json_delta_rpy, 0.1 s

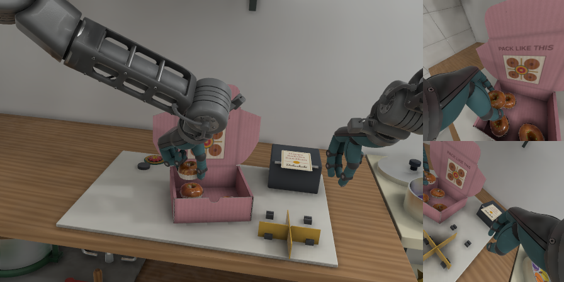R 108 -167 129, 8 9 -99, 90 42 11, 16, tips 15 31 124, 24 62 125, 6 62 125, -10 40 66. L 81 139 100, 29 -12 -95, -40 -92 -1, 29, tips 15 -14 124, 15 -73 125, 6 -44 68, -10 -41 61. Base. Camera -695 -105 497, 90 23 -38, 27 -96 5

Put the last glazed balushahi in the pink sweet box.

{"left": {"position": {"x": 15.3, "y": -14.6, "z": 0.3}, "rotation": {"roll": -0.2, "pitch": -0.3, "yaw": 0.6}, "grip": 0.15}}
